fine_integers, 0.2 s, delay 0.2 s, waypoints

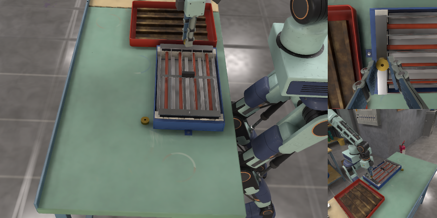R 380 -105 89, 0 1 -100, -25 97 0, 25. Base. Camera 476 982 941, -2 -66 -75, -100 -2 4
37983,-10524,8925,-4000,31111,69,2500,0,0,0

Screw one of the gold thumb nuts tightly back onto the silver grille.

37949,-10565,8255,-3980,31115,78,1385,32,-29,5
